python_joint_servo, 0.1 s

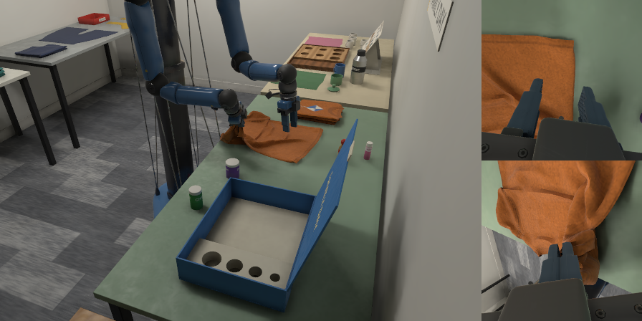R joints -24 0 94 38 -93 -8, 345 56 125, -26 56 -79, 49 -63 -61, 4. L joints -11 16 87 -2 -96 15, 558 135 160, 14 1 -99, 8 -100 0, 46. Torso joints 795. Base. Camera 1386 -949 881, -60 58 -55, 70 72 -1
right.servo_j([-0.425, -0.006, 1.644, 0.667, -1.624, -0.145])
right.gripper.move(0.004)
left.servo_j([-0.183, 0.285, 1.527, -0.037, -1.675, 0.253])
left.gripper.move(0.046)
torso.move(0.795)
base.move(0.000, 0.000, 0.000)

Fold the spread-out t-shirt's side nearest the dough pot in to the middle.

right.servo_j([-0.425, -0.008, 1.709, 0.671, -1.675, -0.106])
right.gripper.move(0.006)
left.servo_j([-0.184, 0.286, 1.540, -0.037, -1.690, 0.253])
torso.move(0.776)
base.move(0.000, 0.000, -0.001)
